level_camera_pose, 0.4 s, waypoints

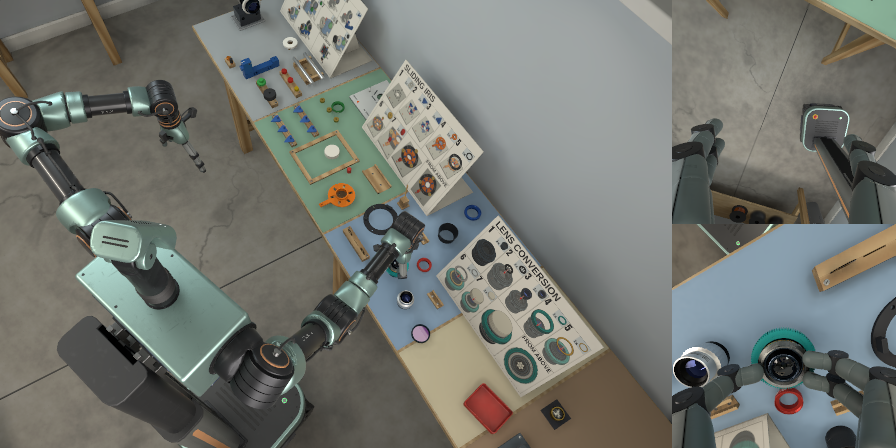R 210 1482 646, 0 100 0, -13 0 99, 37, tips 0 -28 130, 12 26 131, -12 26 131. L -421 1261 890, 0 100 0, 76 0 -65, 126, tips 0 75 145, 12 -74 147, -12 -74 147. Base. Camera 1535, 1 88 47, 100 -1 0
R552870411500600500487500599037t500500500i500500500m500500500 L395815473500600500576500435126t500500500i500500500m500500500 B500500500

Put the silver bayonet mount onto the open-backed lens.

R552871412500600500570500571022t500508497i500495498m500494498
